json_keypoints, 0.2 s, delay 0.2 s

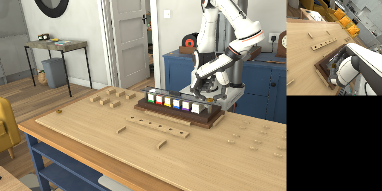R 496 232 944, -1 0 -100, 37 -93 -1, 13, tips 24 43 155, 25 91 157, 9 62 105, -14 57 92, -30 56 83. Base. Camera 1372 619 1358, -71 -60 -37, -62 78 -7
{"arm": {"points": [497.6, 231.5, 1063.9, 490.0, 247.0, 944.1, 502.1, 216.8, 943.8], "thumb": [24.5, 42.5, 155.0], "index": [25.0, 90.8, 156.7], "middle": [8.7, 61.9, 104.6], "ring": [-14.2, 57.4, 92.0], "little": [-30.4, 56.0, 82.8]}, "base": [0.0, 0.0, 0.000]}

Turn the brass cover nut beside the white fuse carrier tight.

{"arm": {"points": [498.8, 231.4, 1063.7, 484.6, 236.4, 943.7, 512.9, 225.2, 943.7], "thumb": [24.5, 42.6, 154.9], "index": [25.0, 86.4, 156.7], "middle": [8.3, 61.8, 104.8], "ring": [-14.2, 57.4, 93.1], "little": [-30.1, 55.6, 84.5]}}
